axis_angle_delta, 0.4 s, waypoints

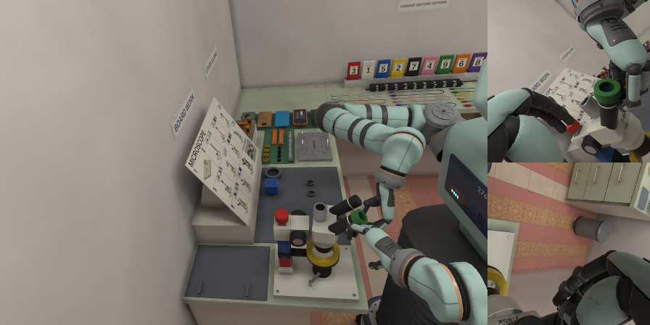R 390 29 1085, 71 -17 -68, -23 86 -46, 0, tips 13 40 98, 19 42 102, 3 52 104. L 422 134 1124, 19 -43 -88, -36 81 -47, 54, tips 12 -6 105, 17 -73 105, 3 -73 105. Base. Camera 623 505 1681, 3 -79 -62, -99 5 -12

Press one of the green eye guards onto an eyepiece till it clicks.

right position: -0.1 0.0 0.1; rotation: -0.06 -0.78 -0.62 0.2; thumb: 0.4 1.8 -0.9; index: -0.3 -1.6 -0.8; middle: 0.1 -1.3 -0.5
left position: -0.2 0.0 0.0; rotation: 0.93 -0.37 0.00 0.4; gripper: 5.4; thumb: 0.0 0.0 0.0; index: 0.0 0.0 0.0; middle: 0.0 0.0 0.0
base: 0.0 0.0 0.0
